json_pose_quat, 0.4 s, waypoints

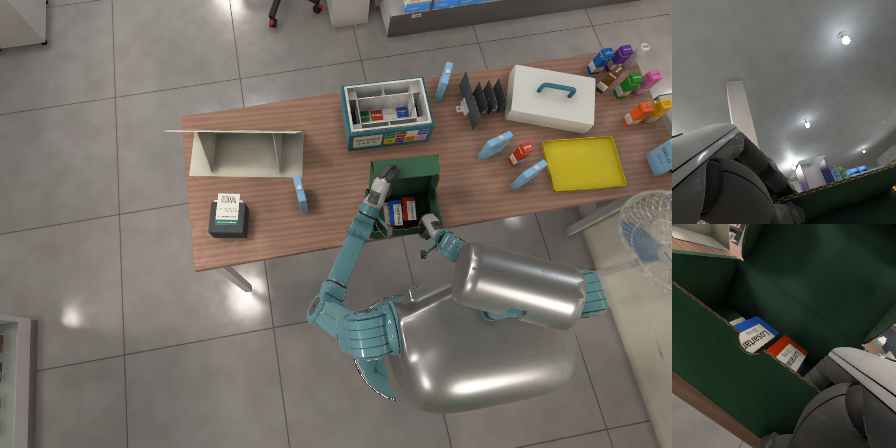R 379 -53 796, 9 17 -98, 100 -4 9, 2, tips 15 33 124, 20 47 124, 5 53 123. L 524 34 1015, 66 -69 -29, -38 2 -92, 0, tips 14 -39 124, 19 -50 125, 5 -53 125. Base. Camera 4 325 2278, 29 -6 -96, -18 -98 0
{"right": {"position": [0.379, -0.053, 0.796], "rotation": [0.029, -0.715, -0.692, -0.093], "gripper": 0.002, "thumb": [0.015, 0.033, 0.124], "index": [0.020, 0.047, 0.124], "middle": [0.005, 0.053, 0.123]}, "left": {"position": [0.524, 0.034, 1.015], "rotation": [0.147, -0.396, 0.699, -0.577], "gripper": 0.000, "thumb": [0.014, -0.039, 0.124], "index": [0.019, -0.050, 0.125], "middle": [0.005, -0.053, 0.125]}, "base": [0.000, 0.000, 0.000]}

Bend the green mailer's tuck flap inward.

{"right": {"position": [0.376, -0.054, 0.786], "rotation": [0.034, -0.716, -0.691, -0.087], "gripper": 0.000, "thumb": [0.016, 0.044, 0.121], "index": [0.020, 0.043, 0.123], "middle": [0.005, 0.053, 0.124]}, "left": {"position": [0.500, 0.036, 1.032], "rotation": [0.089, -0.443, 0.714, -0.535], "thumb": [0.019, -0.063, 0.113], "index": [0.020, -0.033, 0.117], "middle": [0.005, -0.044, 0.121]}}
